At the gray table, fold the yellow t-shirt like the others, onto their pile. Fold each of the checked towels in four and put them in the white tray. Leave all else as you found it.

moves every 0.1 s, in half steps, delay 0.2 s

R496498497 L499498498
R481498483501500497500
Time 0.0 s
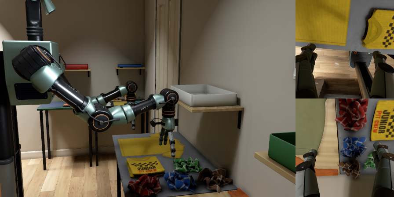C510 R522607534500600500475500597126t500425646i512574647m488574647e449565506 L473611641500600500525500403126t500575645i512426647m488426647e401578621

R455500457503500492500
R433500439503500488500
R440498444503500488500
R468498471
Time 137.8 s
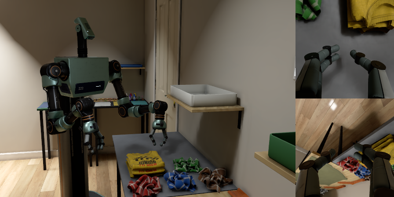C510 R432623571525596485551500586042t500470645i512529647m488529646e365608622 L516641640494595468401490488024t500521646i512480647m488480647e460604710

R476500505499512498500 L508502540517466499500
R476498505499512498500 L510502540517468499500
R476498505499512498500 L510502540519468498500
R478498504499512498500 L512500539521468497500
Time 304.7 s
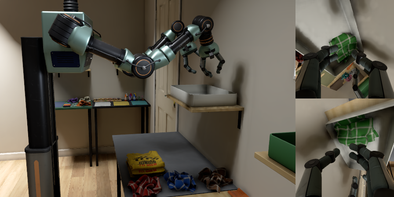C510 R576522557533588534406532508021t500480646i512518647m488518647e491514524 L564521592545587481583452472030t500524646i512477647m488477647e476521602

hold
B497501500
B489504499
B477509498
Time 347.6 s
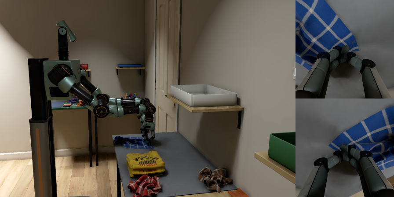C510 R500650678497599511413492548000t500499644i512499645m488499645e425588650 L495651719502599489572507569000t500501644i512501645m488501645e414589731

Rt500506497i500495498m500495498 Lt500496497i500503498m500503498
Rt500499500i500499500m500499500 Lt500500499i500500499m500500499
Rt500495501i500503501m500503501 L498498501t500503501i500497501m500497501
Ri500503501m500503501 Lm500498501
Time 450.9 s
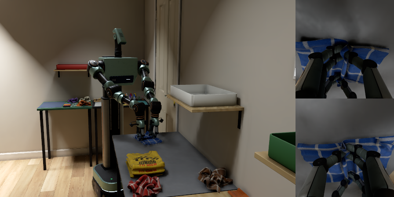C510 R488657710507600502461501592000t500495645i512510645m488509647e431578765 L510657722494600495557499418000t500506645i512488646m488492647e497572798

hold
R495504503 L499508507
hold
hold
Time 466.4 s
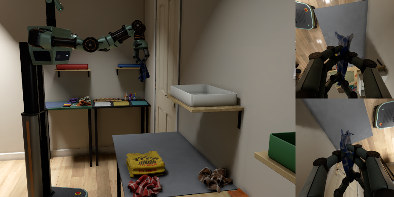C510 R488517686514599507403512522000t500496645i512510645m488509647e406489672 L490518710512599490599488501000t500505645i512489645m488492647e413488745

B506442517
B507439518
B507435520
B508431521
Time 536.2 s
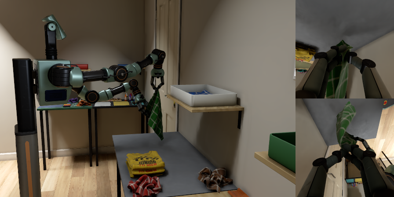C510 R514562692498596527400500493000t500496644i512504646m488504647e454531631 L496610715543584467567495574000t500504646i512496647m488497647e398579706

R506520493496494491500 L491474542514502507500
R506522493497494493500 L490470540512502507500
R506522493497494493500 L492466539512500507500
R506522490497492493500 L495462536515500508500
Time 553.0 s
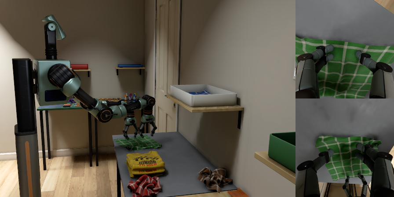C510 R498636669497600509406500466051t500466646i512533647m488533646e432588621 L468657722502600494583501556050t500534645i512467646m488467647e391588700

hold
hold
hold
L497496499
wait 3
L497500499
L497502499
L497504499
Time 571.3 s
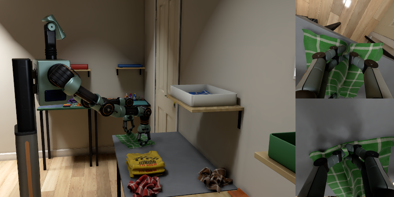C510 R492657683497600507404499473000t500496646i512509646m488505647e434580629 L462655742502600494583501556000t500507645i512495645m488497647e388588712

R498436486502490499500 L500450480499502498500
R495440485502492499500 L501448479498502496500
R497442484 L502448481
R499442483502498499500 L500446480498500496500
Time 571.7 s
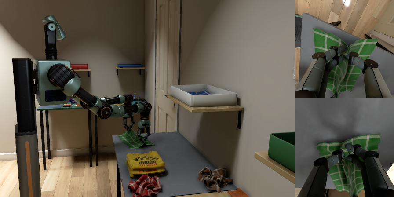C510 R492647681497600507406500466000t500496646i512509646m488505647e430585628 L462646739504600494584500555000t500507645i512495645m488497647e387589710

R500442480504500498500 L500444478498500496500
R498444477504500500500 L499444474498500496500
R496446478506500499500 L500444476499500494500
R499444479505500497500 L498444477499500494500
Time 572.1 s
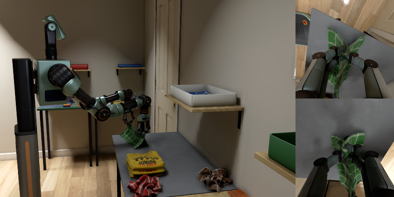C510 R492636678498600509407501464000t500496646i512509646m488505647e428587627 L463635735506600493584499555000t500507645i512495645m488497647e387590707

R497446479506500495500 L498444477500500491500
R499442479507500492500 L498442477501500488500
R496450478509500491500 L494450478501500488500
R497466484 L495466485501500493500
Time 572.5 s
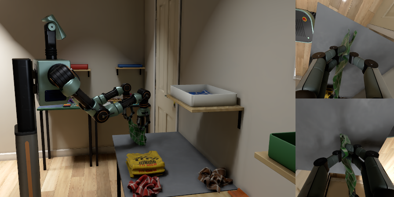C510 R492624673500599514407505464000t500496646i512509646m488505647e427589625 L463624731511599492584495555000t500507645i512495645m488497647e387591704

hold
R500498500
hold
hold
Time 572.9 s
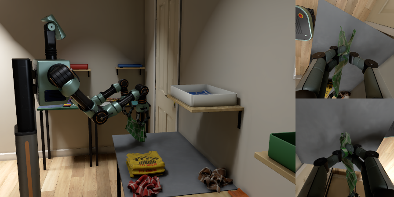C510 R491617670504598518407510465000t500496646i512509646m488505647e425591623 L462617728517598493583489555000t500507645i512495645m488497647e387592701

hold
hold
hold
hold
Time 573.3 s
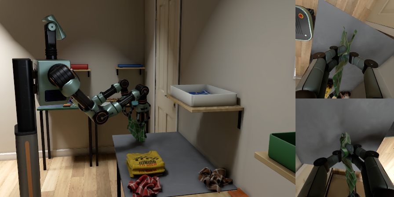C510 R491618671504598517407510465000t500496646i512509646m488505647e425591624 L463617728517598493583490555000t500507645i512495645m488497647e387592701

hold
hold
hold
hold
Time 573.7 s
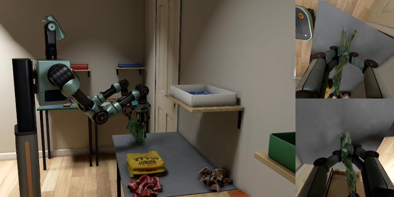C510 R491618671504598517407510465000t500496646i512509646m488505647e425591624 L463617728517598493583490555000t500507645i512495645m488497647e387592701

hold
hold
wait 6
R516496506 L516498506498500501500
R534496511499502503500 L533498513499500503500
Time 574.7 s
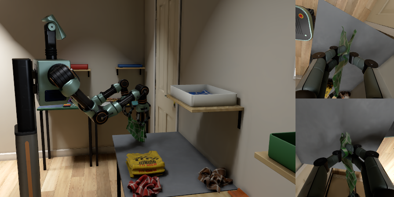C510 R491618671504598517407510465000t500496646i512509646m488505647e425591624 L463617728517598493583490555000t500507645i512495645m488497647e387592701

R544496514 L542498518499500503500
R544498514499500503500 L539500517499500503500
R542498513 L537498518
R539496512500500500500 L535498519501500502500
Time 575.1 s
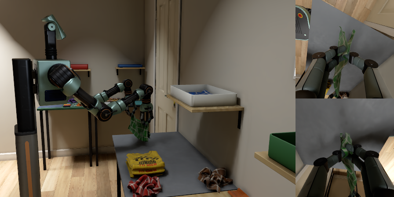C510 R498617673502599517407508465000t500496646i512509646m488505647e431587624 L469617731515599492583492555000t500507645i512495645m488497647e391587704

R537498513 L535500519
R539500512 L536502520
R540506514 L536508520
R537512518499500498500 L535512519501500497500
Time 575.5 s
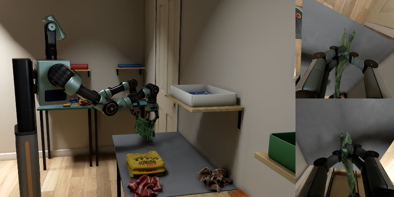C510 R507618676502599516407507465000t500496646i512509646m488505647e440579624 L477618735513599492583493555000t500507645i512495645m488497647e397579709

R532520516501500497500 L531518519
R524526513 L525524515501500497500
R509532505 L510532506500500496500
R496536495504500498500 L494538496
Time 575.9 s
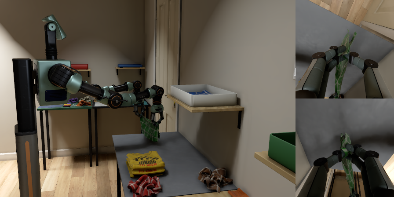C510 R515621680502599516407508465000t500496646i512509646m488505647e446568626 L485621739514599492583493555000t500507645i512495645m488497647e402569713

R483540488 L481540492498500496500
R478538486504500498500 L477536489
R472534487504502498500 L473534486500498496500
R468530484504502498500 L470530483
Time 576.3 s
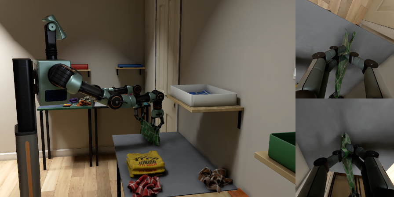C510 R515629679503598518407509465000t500496646i512509646m488505647e447569625 L484629739516598492583491555000t500507645i512495645m488497647e401570714

R465528483503502496500 L465528481500498496500
R465526481503502496500 L465526481500498496500
R465526481503502496500 L465528481500498496500
R466526480504502498500 L467526482500498496500
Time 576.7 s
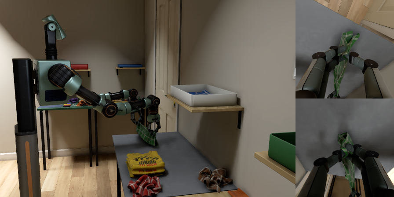C510 R509636676505598520406512467000t500496646i512509646m488505647e440581622 L479636736519598492582489556000t500507645i512495645m488497647e395581710

R467528482504502498500 L467526482
R468528484504502498500 L467528482498498496500
R465528483504502498500 L465528483498498496500
R465526483505502497500 L465526483500498496500
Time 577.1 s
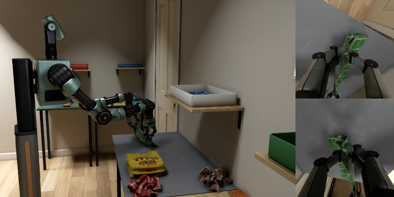C510 R502642673507597522406514468000t500496646i512509646m488505647e431590618 L472642732522597492581487557000t500507645i512495645m488497647e387591705

R465524481 L465524483499498494500
R465524481505500497500 L466524480499498494500
R465524481505502497500 L465524481499498494500
R465524481505502497500 L465524481500498496500
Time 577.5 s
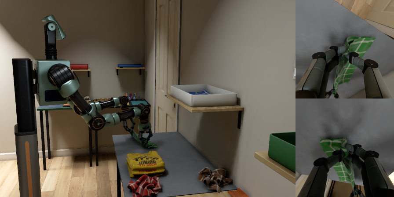C510 R495648669509596525406516470000t500496646i512509646m488505647e423598615 L465648729526596492580484558000t500507645i512495645m488497647e379598701

R465520481505502496500 L463522482501498493500
R465518483505502496500 L467518482501498493500
R477512489 L476510487
hold
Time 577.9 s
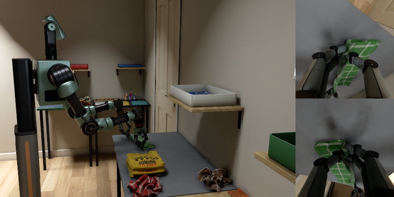C510 R488653666512595529406520472000t500496646i512509646m488505647e413603611 L458653725530595492578480559000t500507645i512495645m488497647e370604696

L500500500
hold
hold
hold
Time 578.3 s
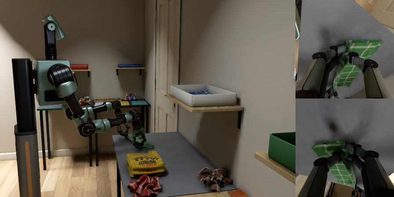C510 R486654665512595529406521473000t500496646i512509646m488505647e410605609 L456654724531595492578480560000t500507645i512495645m488497647e366606694

R494496496502500499500t500521487i500485493m500483491 L494496496t500481488i500513493m500516491
R492498493t500502496i500500498m500500497 L491496495499500498500t500498496i500497498m500498497
R492498493t500480500i500518501m500518500 L491498495t500519500i500479501m500478500
R491500495503498501500t500474500i500522501m500525500 L492498497499502498500t500525502i500478502m500472501
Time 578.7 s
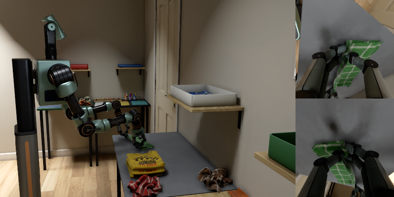C510 R486654665512595530406521473000t500496646i512509646m488505647e409605609 L456654724531595492577479560000t500507644i512495645m488497646e366606694

R491498495t500473501i500522501m500524501 L492498497498502496500t500526502i500476502m500474501
R490498494503500501500i500512500m500515500 L489498496t500514501i500486501m500486500
R490496494503500501500t500493500m500507500 L488498494497500499500t500505500i500493500
R488496494503500501500t500498500 L490496494497500499500
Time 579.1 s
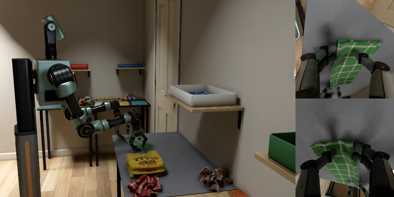C510 R485654664512594531406521472043t500470645i512530647m488529647e408606608 L454654723533594491578479559044t500532645i512471647m488470647e364607694

R491496495503500501500 L491494495
R491494495503500501500 L489494496497500499500
R491490495 L489490496
R491486495501500502500 L491488495497500499500
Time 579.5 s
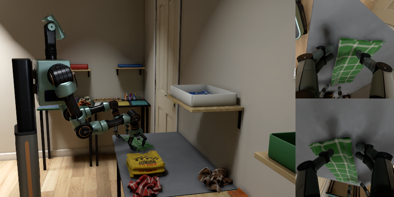C510 R483654663511594533406521473050t500466645i512533647m488533647e406607606 L453653722533594490577479560050t500534645i512467647m488467647e362607693

R494482496 L494482496498500501500
R496478497499500503500 L496476497499500503500
R503468501498498505500 L503468501498502505500
R506462504494498507500 L506462504497502508500
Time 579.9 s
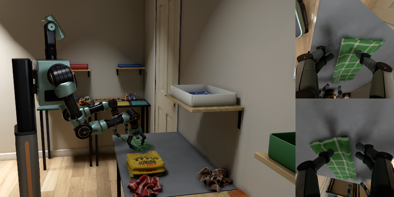C510 R481651662510594534406520473050t500466645i512533647m488533647e406607606 L451651722533594488578480560050t500534645i512467647m488467647e361608694

R514456507490500507500 L514456507499500512500
R519452511487500506500 L519452508502500513500
R527448516488498508500 L528450513501502515500
R531450519489498510500 L532450516501502515500
